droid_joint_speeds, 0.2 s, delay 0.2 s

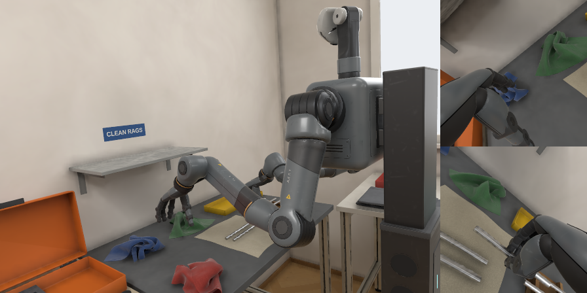R joints 18 33 -60 114 -7 -75 67, 486 -38 76, 8 0 -100, 99 7 8, 6, tips 17 34 123, 24 56 124, 6 56 124, -13 55 121. L joints -5 20 1 121 14 -79 13, 505 338 134, 1 0 -100, -100 -9 -1, 96, tips 17 13 122, 29 -106 123, 6 -107 125, -18 -107 121. Torso joints 729. Base. Camera -297 928 502, 69 -71 -13, -72 -69 -8

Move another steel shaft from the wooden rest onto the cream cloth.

[0.41, -0.58, -0.10, -0.63, 0.26, -0.16, 0.06, 1.00, 0.000, 0.000, 0.000, 0.000, 0.000, 0.000, 0.000, 0.000, 0.000, 0.000, 0.000, 0.000, 0.00, 0.00, -0.01, 0.00, -0.01, 0.00, 0.00, 0.00, 0.000, 0.000, 0.000, 0.000, 0.000, 0.000, 0.000, 0.000, 0.000, 0.000, 0.000, 0.000, 0.000, 0.000, 0.000, 0.00]
